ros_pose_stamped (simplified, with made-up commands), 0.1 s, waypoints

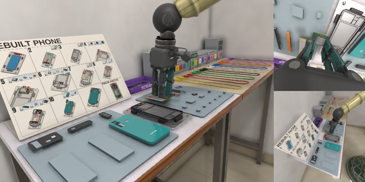R 746 -190 944, 13 -1 -99, 3 100 -1, 25. Camera 370 319 1140, 67 -69 -29, -73 -68 -7
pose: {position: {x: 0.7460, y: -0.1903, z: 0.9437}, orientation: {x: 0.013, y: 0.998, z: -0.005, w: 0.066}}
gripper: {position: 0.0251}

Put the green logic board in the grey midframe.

pose: {position: {x: 0.7779, y: -0.1401, z: 0.9382}, orientation: {x: 0.020, y: 0.997, z: -0.005, w: 0.069}}
gripper: {position: 0.0240}
